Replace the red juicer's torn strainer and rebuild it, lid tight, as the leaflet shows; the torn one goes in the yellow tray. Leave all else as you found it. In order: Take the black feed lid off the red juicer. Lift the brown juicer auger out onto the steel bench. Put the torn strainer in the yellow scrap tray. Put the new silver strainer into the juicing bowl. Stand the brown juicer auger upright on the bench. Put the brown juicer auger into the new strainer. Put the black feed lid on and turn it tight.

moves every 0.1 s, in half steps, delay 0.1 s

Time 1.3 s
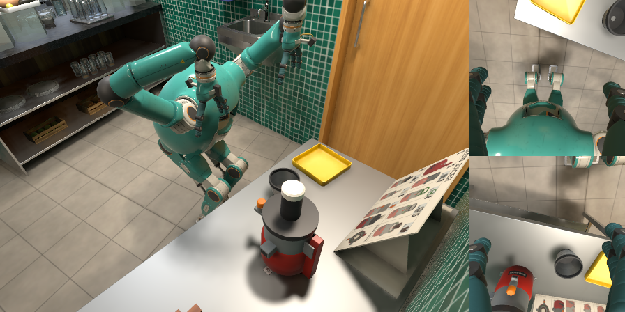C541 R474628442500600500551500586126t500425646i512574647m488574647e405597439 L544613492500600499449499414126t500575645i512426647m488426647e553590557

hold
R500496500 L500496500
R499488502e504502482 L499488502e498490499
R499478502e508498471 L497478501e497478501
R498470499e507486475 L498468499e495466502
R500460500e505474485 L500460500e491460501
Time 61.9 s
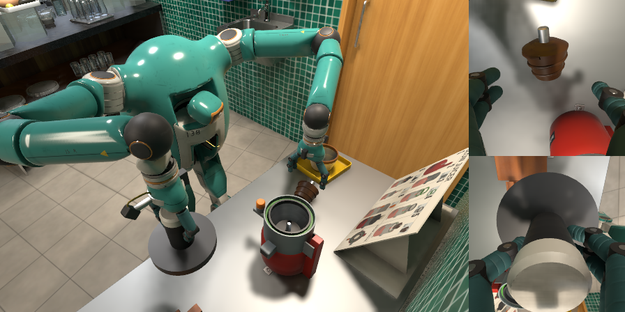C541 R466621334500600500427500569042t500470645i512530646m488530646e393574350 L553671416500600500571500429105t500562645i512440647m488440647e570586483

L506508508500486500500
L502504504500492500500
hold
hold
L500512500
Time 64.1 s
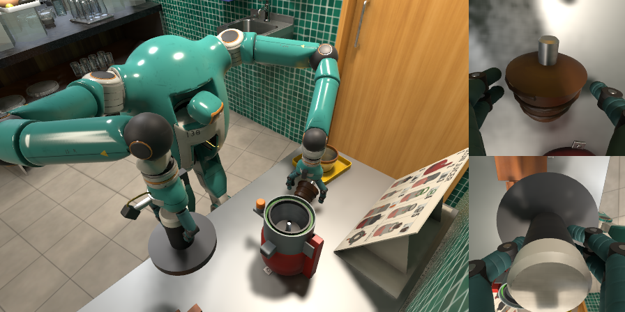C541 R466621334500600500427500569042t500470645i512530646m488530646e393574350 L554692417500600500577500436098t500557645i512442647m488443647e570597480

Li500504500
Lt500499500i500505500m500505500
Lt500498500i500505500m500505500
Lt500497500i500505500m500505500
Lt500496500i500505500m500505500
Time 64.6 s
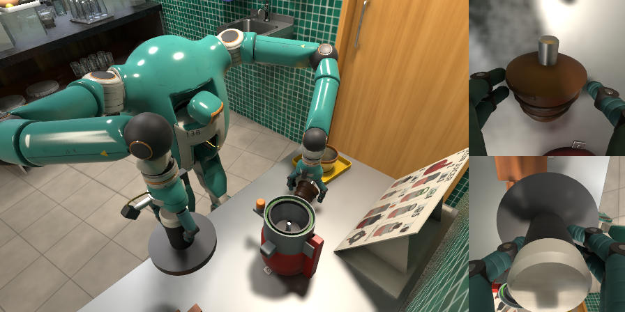C541 R466621334500600500427500569042t500470645i512530646m488530646e393574350 L554692417500600500577500436089t500555645i512449647m488449647e570597480

Lt500496500i500505500m500505500
Lt500496500i500505500m500505500
Lt500497500i500505500m500505500
Lt500496500i500505500m500505500
Lt500496500i500505500m500505500
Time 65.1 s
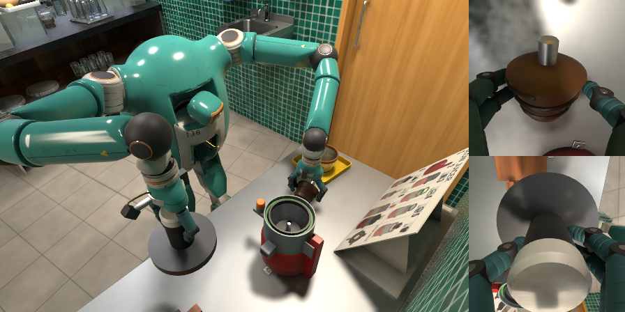C541 R466621334500600500427500569042t500470645i512530646m488530646e393574350 L554692417500600500577500436077t500550645i512456647m488456647e570597480

Lt500496500i500500499m500505500
Lt500496500i500499500m500505500
Lt500496500m500505500
Lt500495500m500505500
Lt500495500m500501500
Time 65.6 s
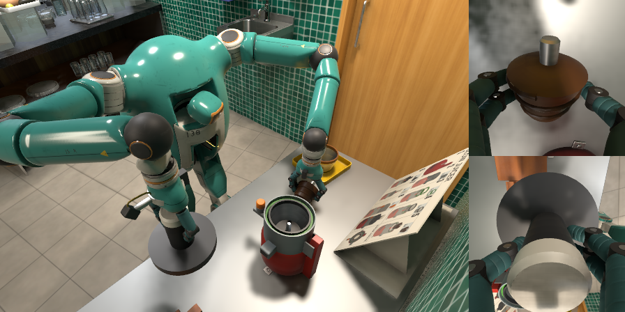C541 R466621334500600500427500569042t500470645i512530646m488530646e393574350 L554692417500600500577500436068t500544645i512456646m488462647e570597480

Lt500495500m500499500
Lt500499500m500501500
Lt500493499i500507500m500508499
Lt500484497i500513499m500515497
Lt500478495i500518498m500520496
Li500516498m500518496
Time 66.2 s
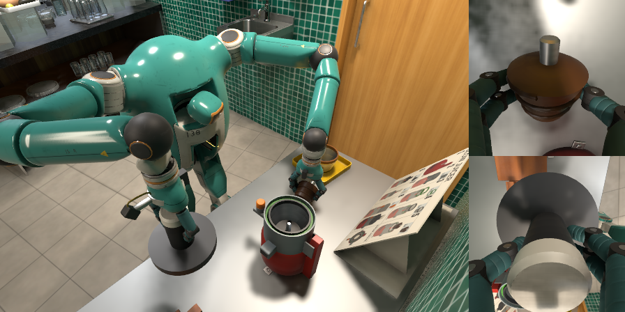C541 R466621334500600500427500569042t500470645i512530646m488530646e393574350 L554692417500600500577500436059t500539645i512459647m488465646e570597480

Lt500477495i500518498m500520496
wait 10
L500498500
L500496500
L500492500
L500488500
L500480500
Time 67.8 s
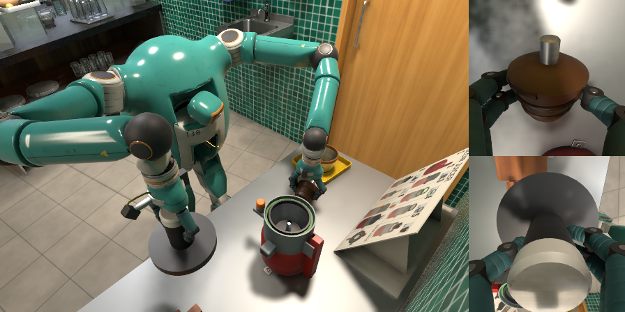C541 R466621334500600500427500569042t500470645i512530646m488530646e393574350 L554691417500600500577500436059t500539645i512460647m488465646e570596480

L500468500501502497500
L497460499502508490500
L495458498505514482500
L495470498507518477500
L494482496508520473500e484476463
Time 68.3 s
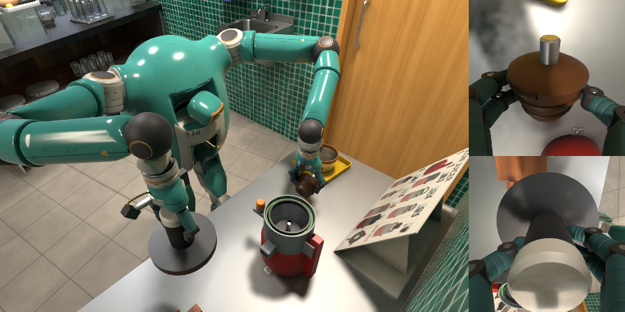C541 R466621334500600500427500569042t500470645i512530646m488530646e393574350 L554682416512599502571493429059t500539645i512460647m488465646e569590478

L492490497508520473500e482480460
L493490499508520473500
L493494499509522472500
L494494496509522470500
L494494496507522471500
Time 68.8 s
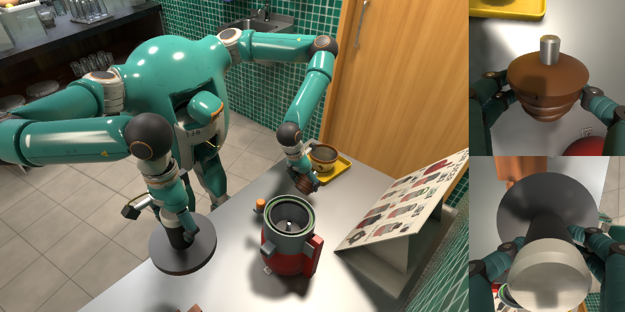C541 R466621334500600500427500569042t500470645i512530646m488530646e393574350 L552679416536593505554484417059t500539645i512460647m488465646e565586469

L493496499507522471500
L493496499507522471500
L495498498508522473500
L495502498509522472500
L495502498509520470500
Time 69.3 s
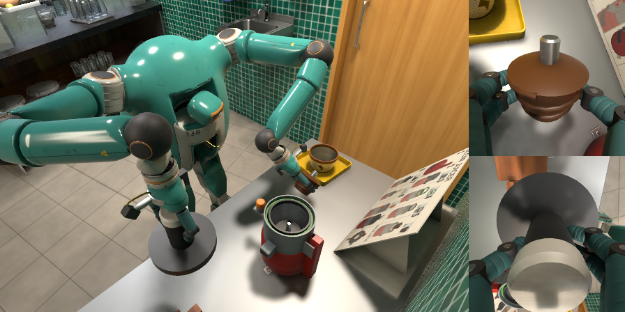C541 R466621334500600500427500569042t500470645i512530646m488530646e393574351 L551679415562579500528478406059t500539645i512460647m488465646e557587456

L493502499507520471500
L493504499508522473500
L493508499508522473500
L496508500507522471500
L496510500507522471500e462520462
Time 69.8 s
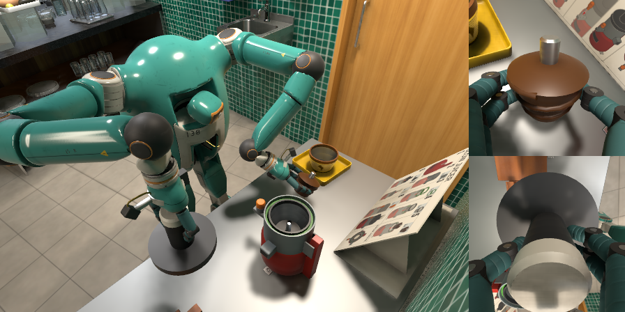C541 R466621334500600500427500569042t500470645i512530646m488530646e393574351 L550680414580559490502481402059t500539645i512460647m488465646e548592446

L495510498508522473500
L495510498508520473500
L496510500507520471500
L496512500509522470500
L496512500508522473500
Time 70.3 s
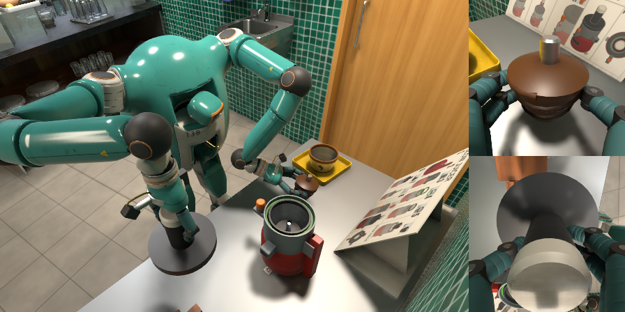C541 R466621334500600500427500569042t500470645i512530646m488530646e393574350 L549683413590537476478490403059t500539645i512460647m488465646e538599438

L496516500506520473500
L496522500507516475500
L497528499504512485500
L499528498501506493500
L498518501501502497500
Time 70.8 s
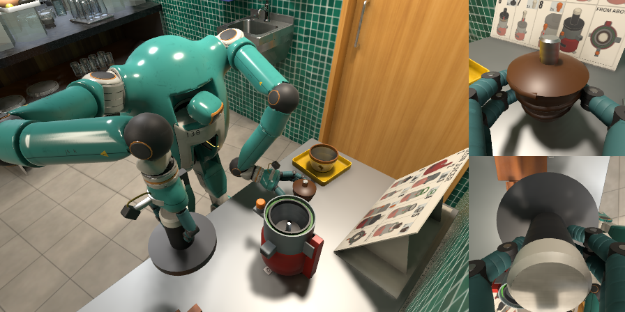C541 R466621334500600500427500569042t500470645i512530646m488530646e393574350 L549689413591523466465500406059t500539645i512460647m488465646e531609435

hold
hold
L501500502
L501504502
L500508500
L499508498
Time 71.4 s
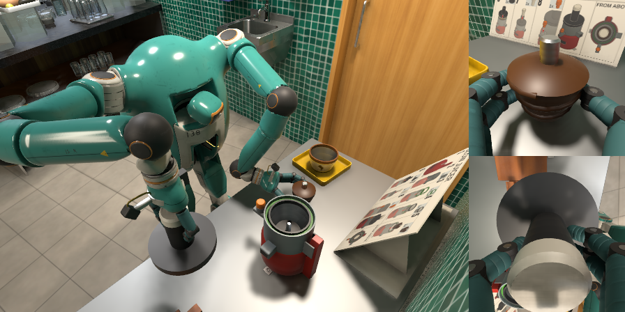C541 R466621334500600500427500569042t500470645i512530646m488530646e393574350 L549690413591523465464500407059t500539645i512460647m488465646e530611436

L500508500
L500508500
L500508500
L498508501
L498510501
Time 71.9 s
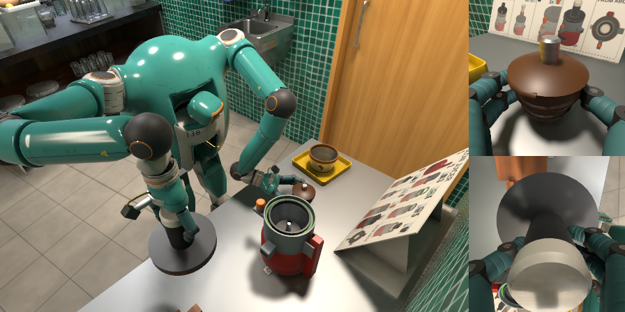C541 R466621334500600500427500569042t500470645i512530646m488530646e393574350 L549692413591523465464500407059t500539645i512460647m488465646e530613436

L500508500
L500508500
L500508500
L500500500
hold
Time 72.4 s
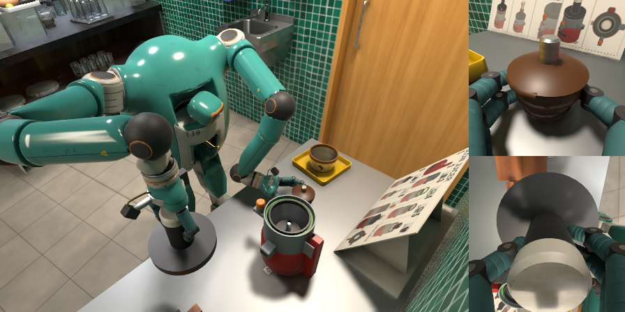C541 R465621334500600500427500569042t500470645i512530646m488530646e393574350 L548694413591522465464500407059t500538645i512460647m488465646e529615436

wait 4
Lt500479496i500516497m500517497
Lt500491499i500507499m500508499
Lt500501500i500499500m500499500
Lt500502500i500498500m500498500
Lt500503500i500497500m500497500
Lt500503500i500497500m500497500
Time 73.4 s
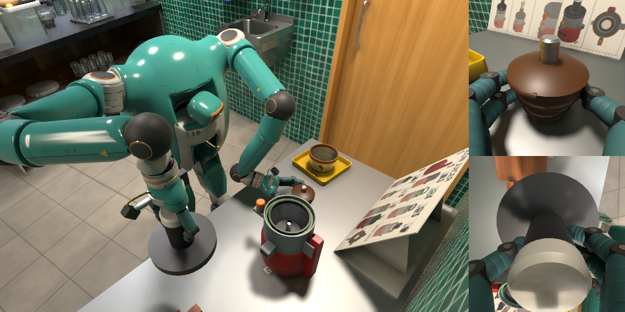C541 R466621334500600500427500569042t500470645i512530646m488530646e393574350 L548694413591523465464500407063t500541645i512457647m488463647e529615436

Lt500509500i500491500m500488500
Lt500516500i500484500m500481500
Lt500516500i500485500m500481500
Lt500511500i500492500
hold
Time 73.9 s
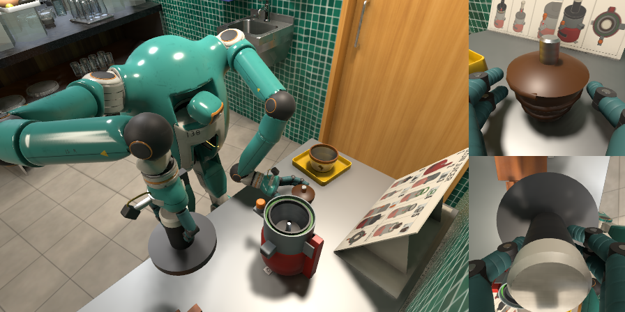C541 R466621334500600500427500569042t500470645i512530646m488530646e393574350 L548694413591523465464500407100t500559645i512441647m488443647e529615436

hold
hold
hold
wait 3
L495492502
L489480505
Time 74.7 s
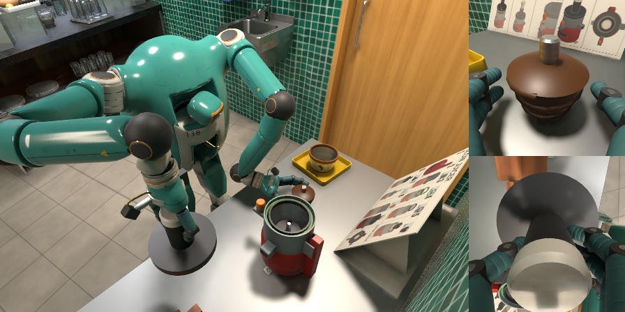C541 R466621334500600500427500569042t500470645i512530646m488530646e393574350 L548694413591523465464500407102t500560645i512441647m488441647e529615436

L484468507502500504500
L482458508504500509500
L487454506505500517500
L496456502509500525500
L502458499511500530500
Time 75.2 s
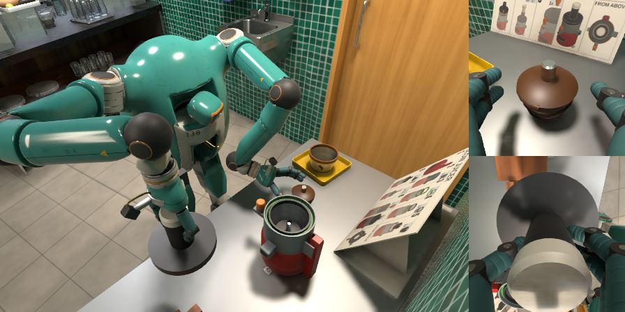C541 R465621334500600500427500569042t500470645i512530646m488530646e393574350 L544684414588533466464500407102t500560645i512441647m488441647e532604435

L504460500514498531500
L506462499515498533500
L505462498513500534500
L505462498512500532500
L505466498511500530500
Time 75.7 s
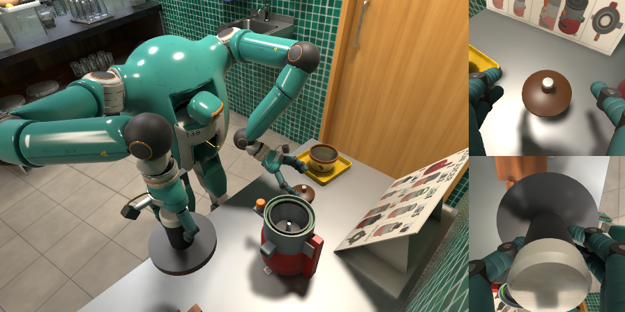C541 R466621334500600500427500569042t500470645i512530646m488530646e393574350 L545674414574561472464500407102t500560645i512441647m488441647e545581444

L504472498509500526500
L502482499506500519500
L502490499
L502496499502500504500
hold
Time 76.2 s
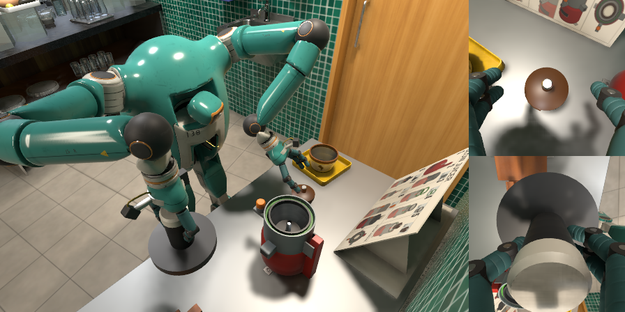C541 R466621334500600500427500569042t500470645i512530646m488530646e393574350 L546669414563574476464500407102t500560645i512441647m488441647e552570454

hold
L502500499502502504500t500497500i500501500m500501500
L502500499503504507500t500487500i500509500m500510500e505486511
L504498500508506514500t500486500i500511500m500512500
L506498499513510519500t500491500i500511500m500512500
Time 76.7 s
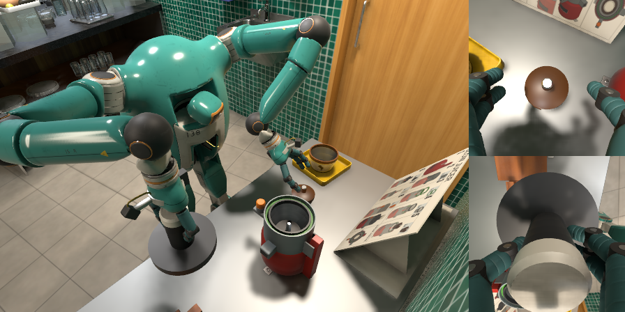C541 R466621334500600500427500569042t500470645i512530646m488530646e393574350 L546669414557579477461501408085t500550645i512448647m488448647e553567457

L507498497515512524500t500496500i500511500m500512500
L507500497516514526500t500498500i500511500m500512500
L507498497517514528500t500496500i500511500m500512500
L507498497517514528500t500493500i500512500m500512500
L507498497515514528500t500492500i500512500m500511500e512490527
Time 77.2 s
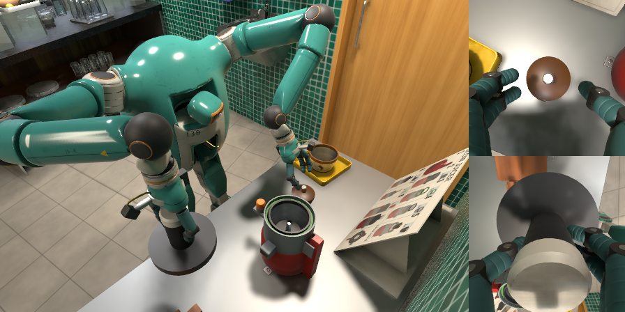C541 R466621334500600500427500569042t500470645i512530646m488530646e393574350 L548669413535592484450504414062t500544645i512464647m488465647e558563467

L507500497515514528500t500489500i500505500m500505500
L509498496516514526500t500488500i500506500m500505500
L507498497516514526500t500497499i500504499m500503499
L507500497514514527500t500488497i500514497m500513497
L505500498512512523500t500498500i500501500m500501500
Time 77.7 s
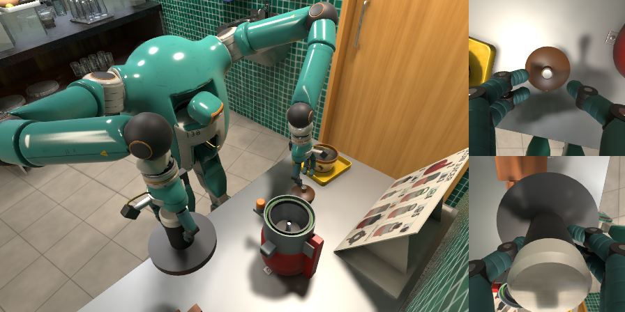C541 R465621334500600500427500569042t500470645i512530646m488530646e393574350 L549669412509599495438502421039t500531645i512475646m488475646e562565472

L504500498510510517500t500488498i500507499m500507499
L502500499507506512500t500501501i500495501m500495501
Lt500501501
Lm500495501
hold
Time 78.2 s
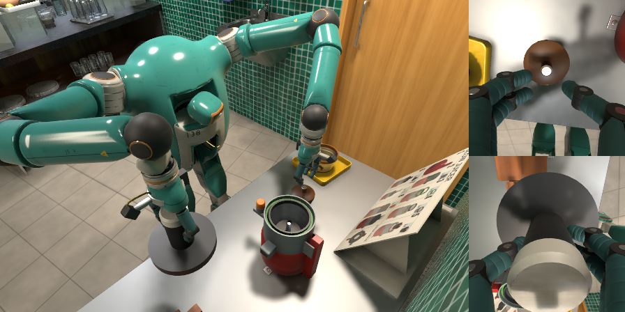C541 R465621334500600500427500569042t500470645i512530646m488530646e393574350 L550669412500600500435500424036t500527645i512474646m488474646e563568473

hold
L502512499t500496500i500504500m500505500
L504526498
L504544498t500495500i500505500m500505500
L504552498t500496500i500504500m500505500
L502546499t500496500i500504500m500505500e497522484
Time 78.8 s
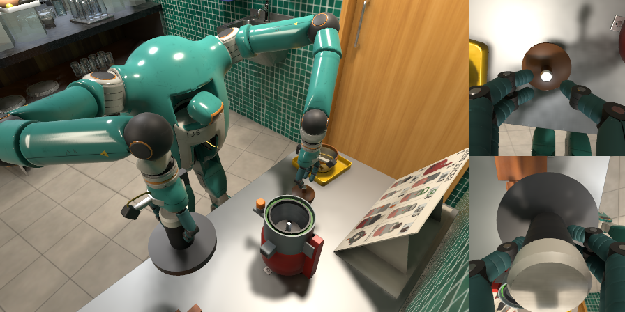C541 R466621334500600500427500569042t500470645i512530646m488530646e393574350 L550676412500600500435500424027t500523645i512478646m488479646e564574470

L500532500t500496500i500504500m500505500
L500516500t500496500i500504500m500505500
Lt500496500i500504500m500505500
L500500500t500496500i500504500m500505500
Lt500498500i500504500m500505500
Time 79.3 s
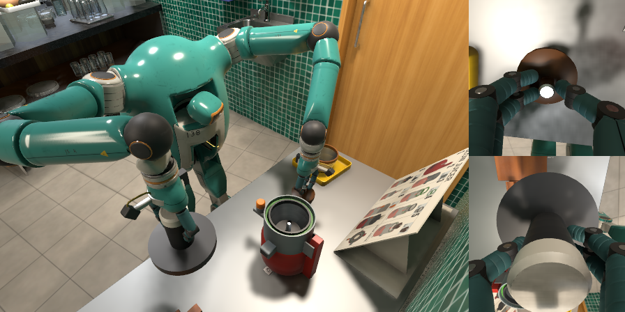C541 R466621334500600500427500569042t500470645i512530646m488530646e393574350 L551682412500600500435500424015t500517645i512483646m488486647e563576468

Lt500501500i500504500m500505500
Li500504500m500500499
Li500504500m500500499
Li500505500
Li500505500
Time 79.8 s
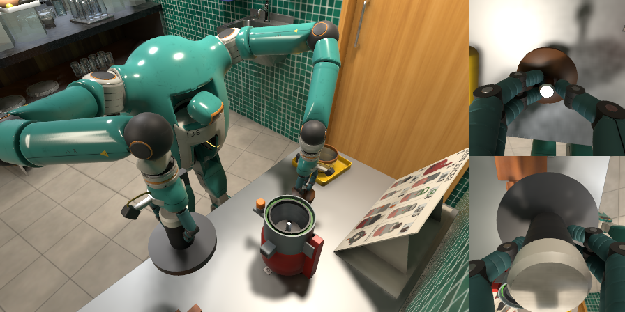C541 R466621334500600500427500569042t500470645i512530646m488530646e393574350 L551682412500600500435500424012t500518645i512489647m488488646e563576468

Lt500498500i500501500m500501500
Lt500494498i500503498m500503499
Li500502498
Li500504498m500504499
L500498500t500494498i500505498m500504499
L500496500t500493498i500506498m500505499
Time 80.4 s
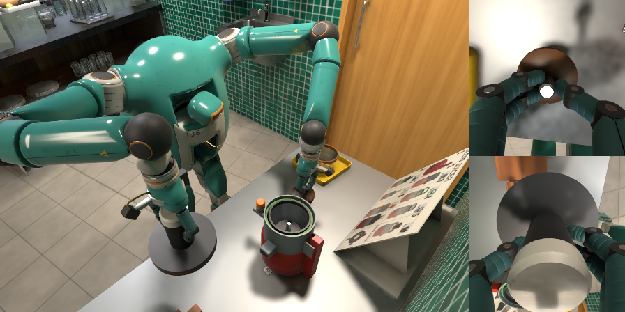C541 R466621334500600500427500569042t500470645i512530646m488530646e393574350 L550681412500600500435500424009t500516645i512490646m488489646e563576468

L500494500
L500490500m500505498
L500480500i500506498
L499466498500502500500
L496442491500504500500
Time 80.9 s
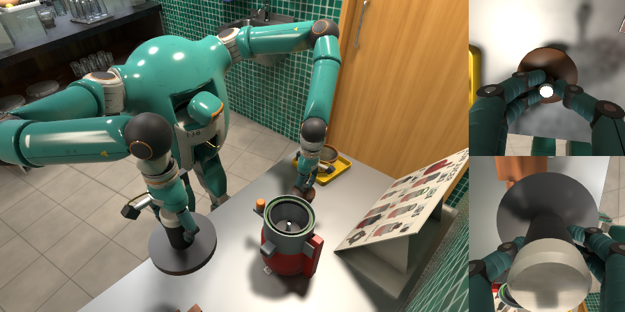C541 R466621334500600500427500569042t500470645i512530646m488530646e393574350 L551677412500600500434500425009t500516645i512491646m488490646e563573470

L493424484500508500500t500492497m500506498
L488412473500512500500t500491496i500507497
L483410466500516500500t500490496i500508497m500507497
L483408462500516500500e478460490
L483408462501516502500m500508497e476462486
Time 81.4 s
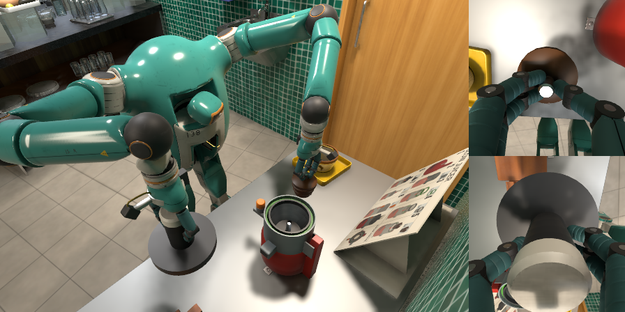C541 R466621334500600500427500569042t500470645i512530646m488530646e393574350 L547654404500600500426500433008t500515645i512491646m488490646e560563470

L482406460501518502500
L482412460500518500500
L479414452500520500500
L475424443500524500500
L470450432500530500500
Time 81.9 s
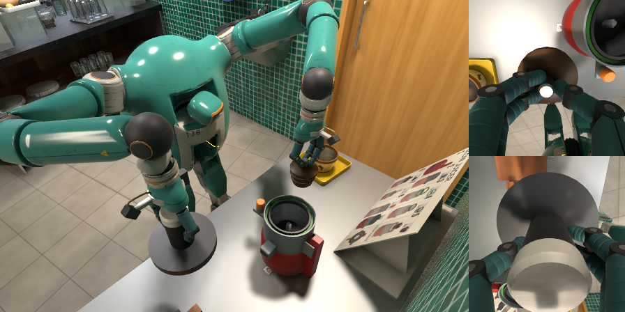C541 R466621334500600500427500569042t500470645i512530646m488530646e393574350 L542631392500600500415500448008t500515645i512491646m488490646e553556464

L466474423500534500500
L465492421500534500500
L465496421500534500500
L468498427497532499500
L471500434497530499500
